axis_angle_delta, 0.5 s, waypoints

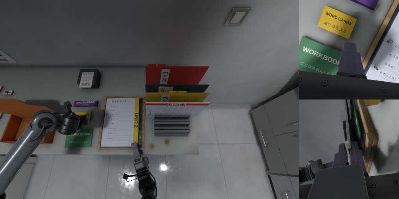R 308 84 30, 94 34 -2, 0 -8 -100, 11. L 431 353 105, 35 16 -92, 26 -96 -7, 0. Base. Head 0 66. Camera 220 0 844, 41 0 -91, 0 -100 0

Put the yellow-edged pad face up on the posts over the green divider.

right position: -1.6 -3.7 0.4; rotation: -0.59 -0.48 0.65 0.9; gripper: 1.0
left position: 0.0 0.0 0.0; gripper: 0.0
base: 0.0 0.0 0.0
